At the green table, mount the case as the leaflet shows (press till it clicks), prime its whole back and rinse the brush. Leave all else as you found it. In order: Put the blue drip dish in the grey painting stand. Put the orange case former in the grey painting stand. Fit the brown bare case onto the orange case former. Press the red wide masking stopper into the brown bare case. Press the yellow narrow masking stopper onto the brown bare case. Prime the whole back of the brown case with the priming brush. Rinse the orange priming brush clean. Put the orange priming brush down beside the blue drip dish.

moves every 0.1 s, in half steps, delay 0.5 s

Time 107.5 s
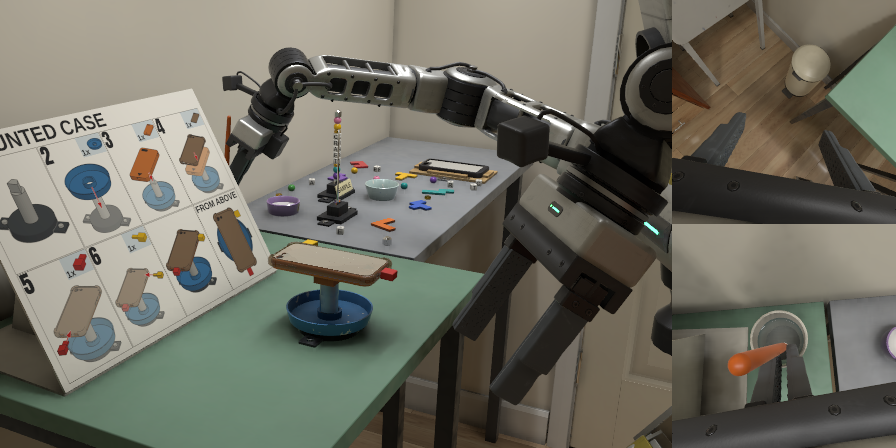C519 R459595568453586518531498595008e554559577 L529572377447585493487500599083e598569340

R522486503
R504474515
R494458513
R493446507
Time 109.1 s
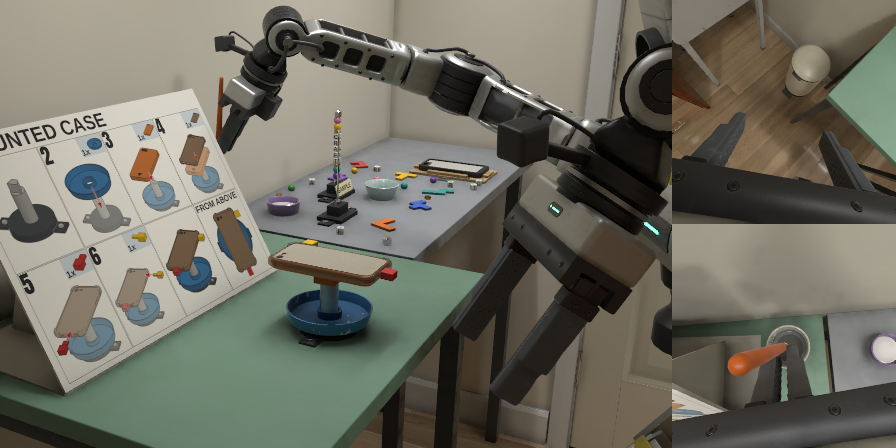C519 R457580566453587517532498595008e550553571 L529572377447585493486500599083e598569340

R572516462453540484500
R555522455453540484500
R541528448451538483500
R530532443451538483500
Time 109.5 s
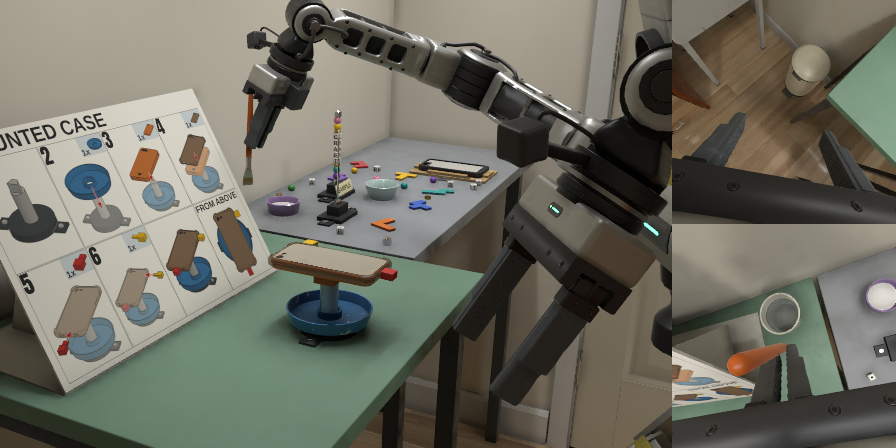C519 R474578562462592505555519581008e559553579 L529572377447585493487500599083e598569340

R519532440451538483500
R512534437450536485500
R504536435450534485500e515522513
R499536434450534485500
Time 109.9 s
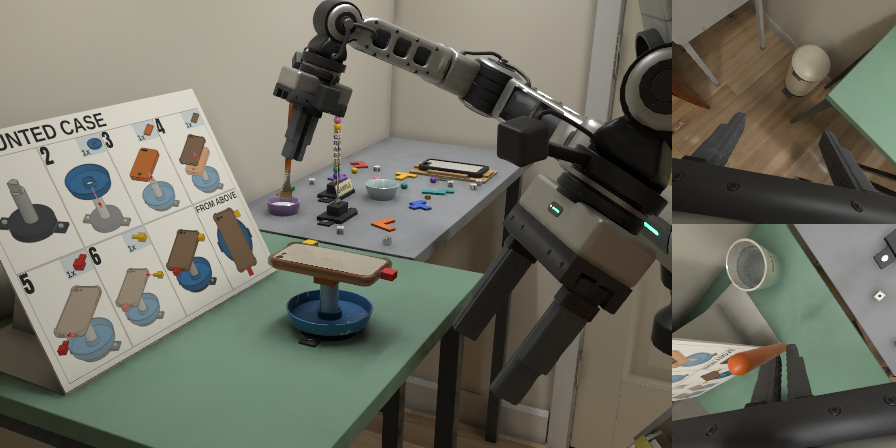C519 R486581554470594485576533556008e565556585 L529572377447585493487500599083e598569340

R495536433450536485500
R492536434450536485500
R489536434449534486500
R488536436449534486500
